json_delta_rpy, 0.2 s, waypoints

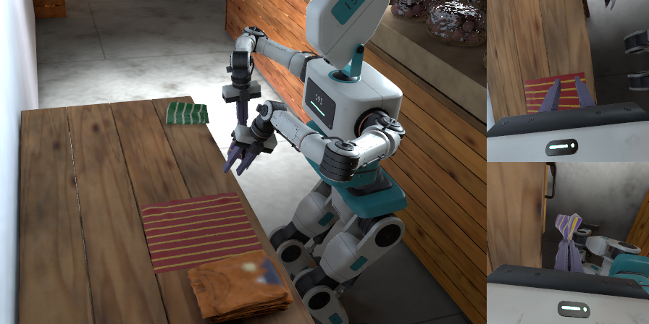R 306 -251 887, -9 0 -100, -100 1 9, 3. L 438 43 910, 33 -31 -89, -94 1 -35, 36. Base. Camera 929 1431 1864, -30 -79 -53, -95 32 6

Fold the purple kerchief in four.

{"right": {"position": {"x": 20.5, "y": 0.3, "z": -11.4}, "rotation": {"roll": 0.4, "pitch": 5.5, "yaw": 0.0}}, "left": {"position": {"x": 0.1, "y": 0.2, "z": 0.1}}, "base": {"forward": 0.6, "left": -0.1, "turn_left": 0.0}}
